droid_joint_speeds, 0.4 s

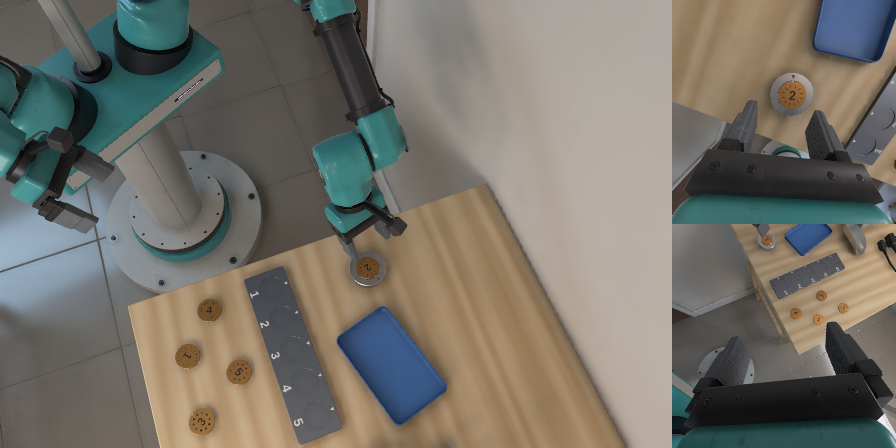R joints -14 -6 139 -24 9 160, 456 -223 288, 63 35 -69, 67 -70 25, 94. L joints -7 49 79 149 -33 16, 756 72 82, 40 -9 -91, -19 -98 1, 60. Camera 1029 -270 1116, -30 29 -91, 73 68 -2

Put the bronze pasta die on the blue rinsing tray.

[0.00, 0.00, 0.00, 0.01, 0.00, -0.01, 0.00, 0.00, 0.13, -0.18, 0.08, -0.12, -0.08, 0.36]
